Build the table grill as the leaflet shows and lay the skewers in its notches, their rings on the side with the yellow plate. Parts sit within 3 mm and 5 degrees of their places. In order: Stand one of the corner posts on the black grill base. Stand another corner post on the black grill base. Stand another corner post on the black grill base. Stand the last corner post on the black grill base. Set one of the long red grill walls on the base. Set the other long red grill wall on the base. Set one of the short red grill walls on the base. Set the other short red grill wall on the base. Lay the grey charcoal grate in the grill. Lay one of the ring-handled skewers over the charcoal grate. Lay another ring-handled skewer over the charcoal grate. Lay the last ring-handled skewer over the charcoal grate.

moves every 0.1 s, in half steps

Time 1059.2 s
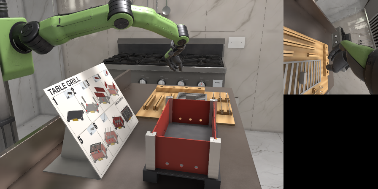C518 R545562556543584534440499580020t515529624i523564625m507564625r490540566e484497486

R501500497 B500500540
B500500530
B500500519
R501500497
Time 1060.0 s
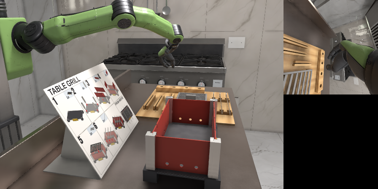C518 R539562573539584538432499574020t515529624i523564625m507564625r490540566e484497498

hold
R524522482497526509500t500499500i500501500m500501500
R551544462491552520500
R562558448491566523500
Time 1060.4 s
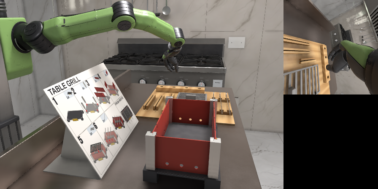C518 R545568567539589525452497588022t515528624i523565625m507565625r490540566e485500498

R562558448493568522500
R558558443491568520500
R554556441492568517500
R552556437494568516500
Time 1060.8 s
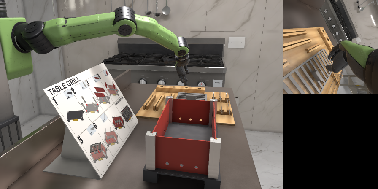C518 R556579556533594504494498600022t515528624i523565625m507565625r490540566e486505499

R546554439496564512500
R529536460497542507500
R512514485499518503500
hold
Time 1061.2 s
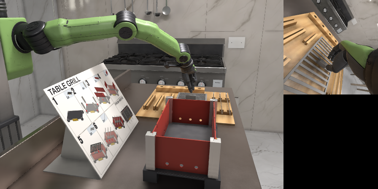C518 R562587546526596493525500597022t515528624i523565625m507565625r490540566e486508500

hold
hold
hold
R500500500
hold
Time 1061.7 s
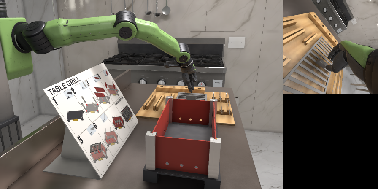C518 R562587547527596493525500597022t515528624i523565625m507565625r490540566e486508500

hold
hold
R501504502
R499518503e501518502
R498534501e501532502
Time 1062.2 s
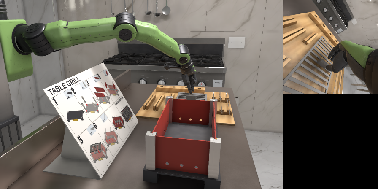C518 R562589547527596493525500597022t515528624i523565625m507565625r490540566e486510500

R500546500e500540500
R502548499e500546500
R501538502500500500500e501540502
R501522502e501522502
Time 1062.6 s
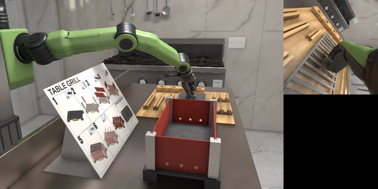C518 R562598547527596493525500597022t515528624i523565625m507565625r490540566e486519500

hold
hold
hold
R499500498
hold
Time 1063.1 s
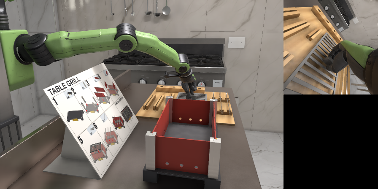C518 R562598547527596493526500597022t515528624i523565625m507565625r490540566e486520500

Rt500504500i500496500m500496500
hold
Ri500496500m500495500
Rt500503500i500496500m500495500
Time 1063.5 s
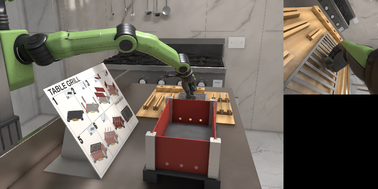C518 R562598547527596493525500597015t515531624i523562625m507562625r490540566e486520500

Rt500503500i500496500m500495500
Ri500496500m500495500
Rt500503500i500496500m499500500
Rt500505498i500498499m499497498
Rt502517494i499493497m499492496r500500498
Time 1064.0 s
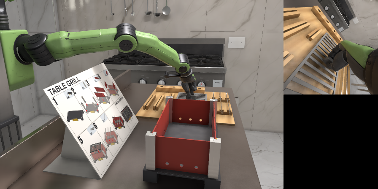C518 R562598547527596493525500597008t515534624i524558625m506558625r490540566e486520500

Rt503527488i498488494m499486493r500500497
Rt503528488i497486495m499485493
Ri497487495r500500497
Rr500500497
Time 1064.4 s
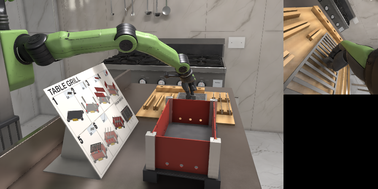C518 R562598547527596493525500597006t515536624i523557625m505557625r490540562e486520500

hold
Rt505527488r500500497
Rt506527488i498487494
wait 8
R500498500
R500490500e501490502
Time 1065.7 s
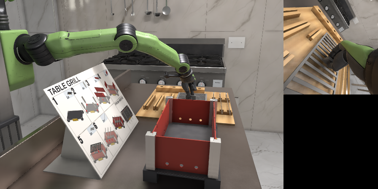C518 R562598547527596493525500597006t515536624i523557625m505557625r490540559e486520500

R500476500e501474502
R498456501e501460502
R497438502e499452503
R495426503e501448504
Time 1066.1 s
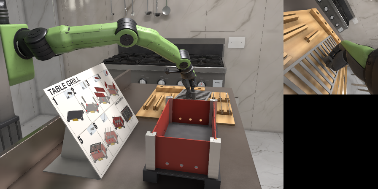C518 R562592547526596493525500597006t519535624i523558625m505555625r490540559e486513500

R497430502e501450504
R496438501e499452503
R494444499e499454503
R494444499e499454503
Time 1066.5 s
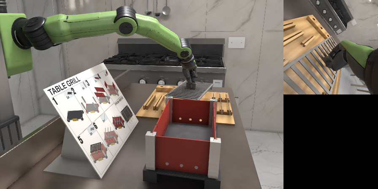C518 R563580547526596494525500597005t519535624i523558625m505554624r490540559e486503500

R494442499e499454503
R493444500e499454503
R496452501e501454502
R494468499e500464500
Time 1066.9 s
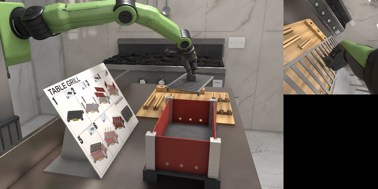C518 R563572547526596494525500597005t519535624i523558625m505554624r490540559e486493500

R494482499e500488500
Re501502502
hold
hold
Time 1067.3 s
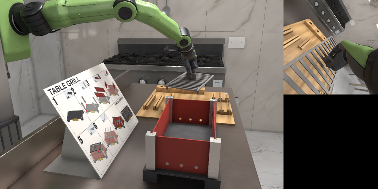C518 R562570547526596493525500597005t519535624i523558625m505554624r490540559e486490500

hold
R495490503500498500500
R492488505500496500500
R487488509499488498500
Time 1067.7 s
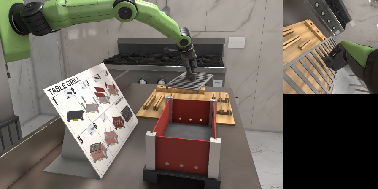C518 R562569547526596493524500597005t520535624i523558625m505554624r490540559e486490500

R482486509497482499500
R473486510497474499500
R468482514498468501500
R462482515498464501500
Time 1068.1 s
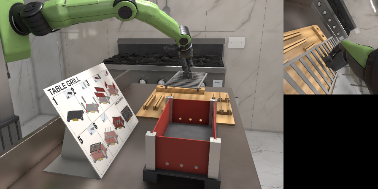C518 R558569549527596496509501600005t520536624i523558625m505554624r490540559e486489499

R462480515499464498500
R462482515499462498500e499500498
R461482513500462500500
R461484513498462501500
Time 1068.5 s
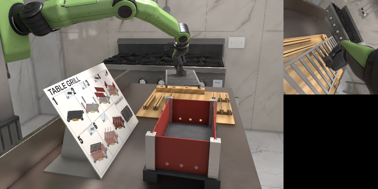C518 R550566553528596504479502598005t520536624i523558625m505554624r490540559e486489498

R461480513499462498500
R460482512499464498500
R462482511499466498500
R468484509499470498500
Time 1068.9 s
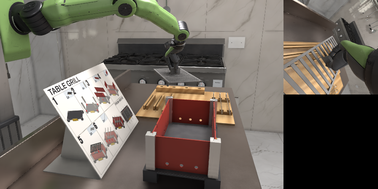C518 R542564556527596510454504589005t520536624i523558625m505554624r490540559e486486500

R476488506500476500500
R483490504500484500500
R489490502500492500500
R494490502
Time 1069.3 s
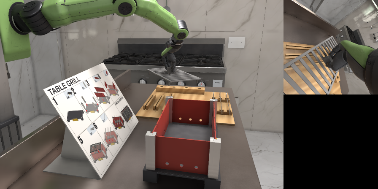C518 R539563557526596513444504582005t520536624i523558625m505554624r490540559e486485501

hold
R498492501500500500500
hold
hold
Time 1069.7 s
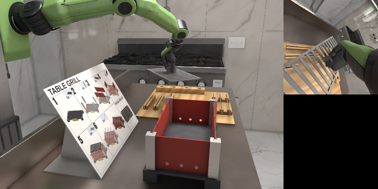C518 R539563557526596513443504582005t520536624i523558625m505554624r490540559e486485501

R496490498 B500500497
B500500488
R497492499 B500500474
R498492497 B500500460
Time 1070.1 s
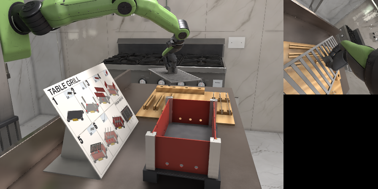C518 R540563551526596512446504584005t520536624i523559625m505554624r490540559e486485496

R498492494 B500500448
R498492494 B500500439
R498492497 B500500431
B500500425
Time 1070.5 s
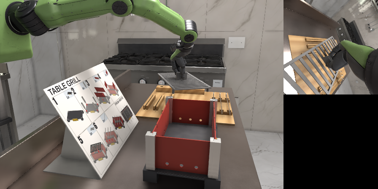C518 R547563518527596508461503592005t520536624i523559625m505554624r490540559e484486474

R497492499 B500500422
R496492498 B500500422
B500500424
B500500429
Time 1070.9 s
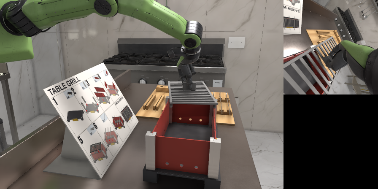C518 R546563474528596502482503598005t520536624i523559625m505554624r490540559e475486446

B500500436
B500500446
R499492506 B500500458
B500500470
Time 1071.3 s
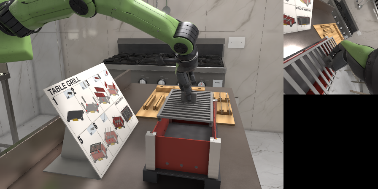C518 R540563443529596497499503600005t520536624i523559625m505554624r490540559e465486427

R500490507 B500500484
R498490508
hold
hold
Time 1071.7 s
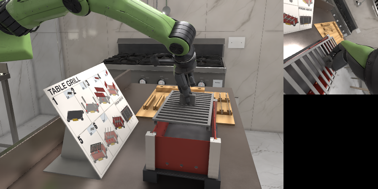C518 R538563439529596496502503600005t520536624i523559625m505554624r490540559e463484424

R498494501
hold
hold
hold
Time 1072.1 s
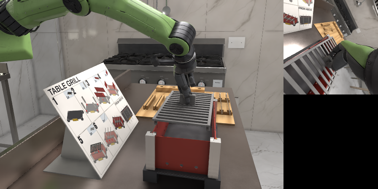C518 R538563439529596496502504600005t520536624i523559625m505554624r490540559e463485424

hold
R497490502
R497488502
R498486501499498498500
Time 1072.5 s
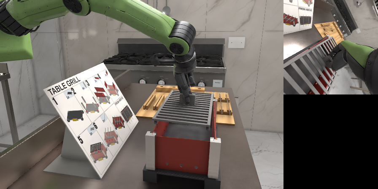C518 R538563439528596496502504600005t520536624i523559625m505554624r490540559e463484424

R499486503499496498500
R499486503
R499486503499498498500
R499488503e501504502
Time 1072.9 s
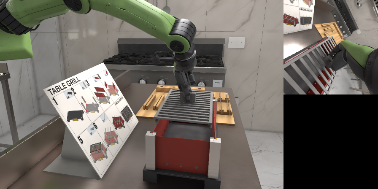C518 R539561439529595496500504600005t520536624i523559625m505554624r490540559e463483424

Re501508502
Re501512502
Re501512502
Re501512502
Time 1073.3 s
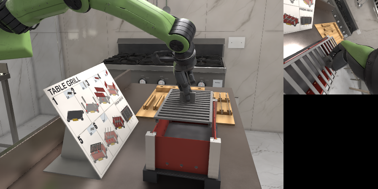C518 R538561439530595496500504600005t520536624i523559625m505554624r490540559e463483424

Re501512502
Re501512502
Re501512502
Re501510502
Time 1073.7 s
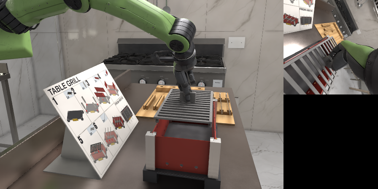C518 R538561439530595496500504600005t520536624i523559625m505554624r490540559e463483424

R499490503e501510502
Re501510502
R498490501500500500500
hold
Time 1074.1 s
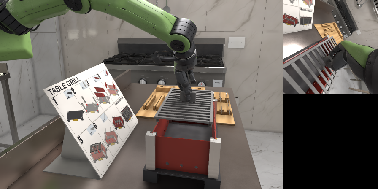C518 R539561439529595497499504600005t520536624i523559625m505554624r490540559e463483424

hold
R498492501
R499490503499498498500
hold
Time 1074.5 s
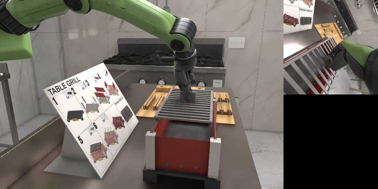C518 R539560439530595497499504600005t520536624i523559625m505554624r490540559e463483425

R498488501499498498500
R500488500501498497500
hold
hold
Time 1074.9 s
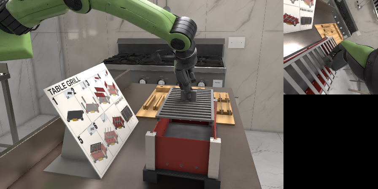C518 R539560439531595497498504600005t520536624i523559625m505554624r490540559e463483424

hold
hold
hold
hold
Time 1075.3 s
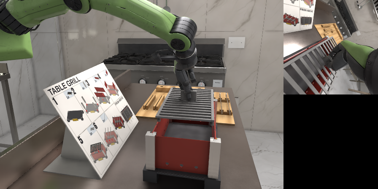C518 R539560439531595497498504600005t520536624i523559625m505554624r490540559e463483424

R498502501e502514503
R498520501e502530503
R498536501e501540502
R498544501e501542502
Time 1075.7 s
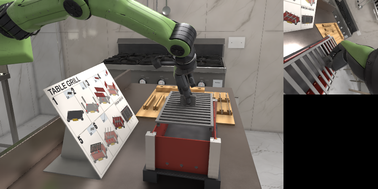C518 R539565439531595497498504600005t520536624i523559625m505554624r490540559e463488424

R498544501e501544502
R498536501e501544502
R498524501e502540503
R499508503e503522505
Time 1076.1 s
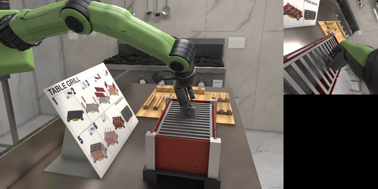C518 R539574439531595497498504600005t520536624i523559625m505554624r490540559e463498424

Re502508503
hold
hold
hold
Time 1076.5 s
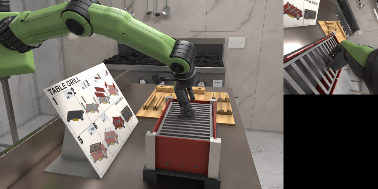C518 R539575440531595497497504600005t520536624i523559625m505554624r490540559e463498424

hold
hold
hold
R496492501
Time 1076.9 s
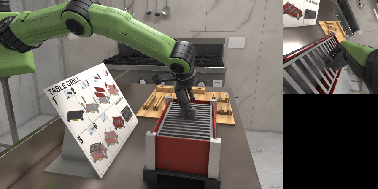C518 R539575439531595497497504600005t520536624i523559625m505554624r490540559e463498424

Re501504502
R497492499e502506503
Re502510503
Re503510505
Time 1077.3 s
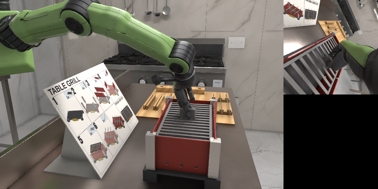C518 R539575439531595497498504600005t520536624i523559625m505554624r490540559e463498424

R498492501e503508505
Re503508505
Re503508505
Re503508505
Re503508505
Re503508505
Re503510505
R498502501e503514505
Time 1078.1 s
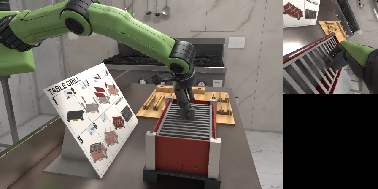C518 R539575439531595497498504600005t520536624i523559625m505554624r490540559e463498424

R498518501e502528503
R499534503e502538503
R501536502500500500500e502540503
R498540501e502544503
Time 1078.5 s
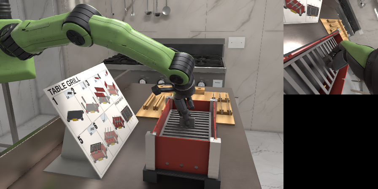C518 R539583439531595497497504600005t520536624i523559625m505554624r490540559e463505424

R498536501e502544503
R498534501e502542503
R501526502e502538503
Re502526503
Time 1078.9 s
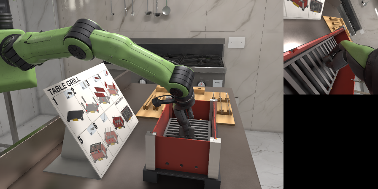C518 R539591439531595497497504600005t520536624i523558625m505554624r490540559e463515424

R498496501e502508503
Re501504502
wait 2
R498500501t500517494i499491497m500493497
Rt500503499i500498499m500499499
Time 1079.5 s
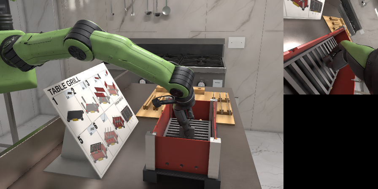C518 R539591439531595497497504600005t520536624i523559625m505554624r490540559e463515424

Rt500499500i500501500m500501500
Rt500498500i500502500m500503500
Rt500497500i500504500m500504500
Rt499495500i500506500m500508500r500500501
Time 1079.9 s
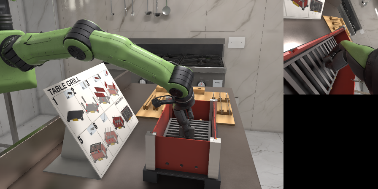C518 R539591439531595497497504600010t520533624i524561625m505556624r490540559e463515424

Rt497495500m501508501r500500504
Rt496497500i500502500m501506501r500500505
Rr500500505
Rt498500500m501502500r500500504
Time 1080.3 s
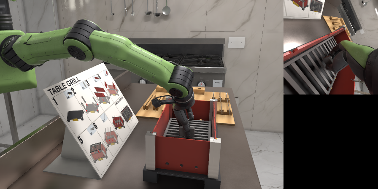C518 R539591439531595497497504600022t517528624i524566625m506564625r490540563e463515424

hold
Rt499500500
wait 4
R500502500
hold
